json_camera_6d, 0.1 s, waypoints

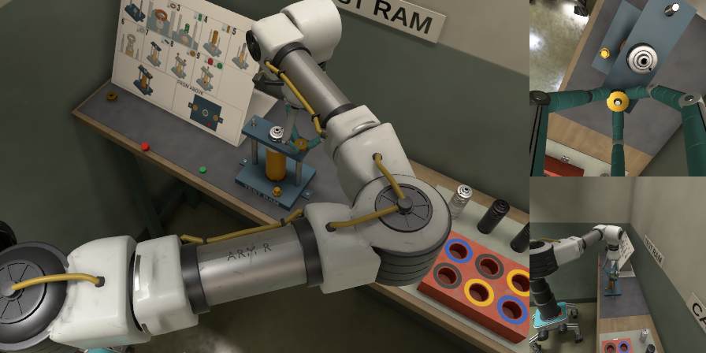R 73 -67 977, 0 57 82, 56 -68 47, 20, tips 0 -16 198, 14 8 198, -16 9 198. Base. Camera 938, 0 -57 -82
{"arm": {"position": [0.073, -0.067, 0.977], "rotation": [-0.829, -0.459, 0.319, 0.559, -0.682, 0.471], "gripper": 0.020, "thumb": [0.000, -0.016, 0.198], "index": [0.014, 0.008, 0.198], "middle": [-0.016, 0.009, 0.198]}, "base": [0.000, 0.000, 0.000]}

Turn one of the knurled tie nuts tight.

{"arm": {"position": [0.073, -0.067, 0.978], "rotation": [-0.825, -0.464, 0.323, 0.565, -0.679, 0.470], "gripper": 0.006, "thumb": [0.000, 0.003, 0.192], "index": [-0.013, -0.001, 0.188], "middle": [0.008, -0.010, 0.187]}, "base": [0.000, 0.000, 0.000]}
